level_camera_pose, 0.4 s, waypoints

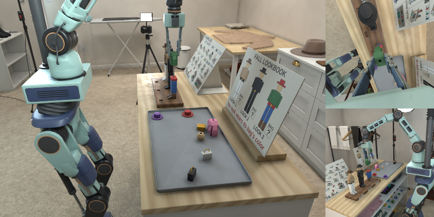R 49 309 1246, -1 100 0, 99 1 10, 31. Base. Camera 586, -1 45 89, 100 2 0
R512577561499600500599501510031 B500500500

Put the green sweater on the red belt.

R512592561499600500599501510023
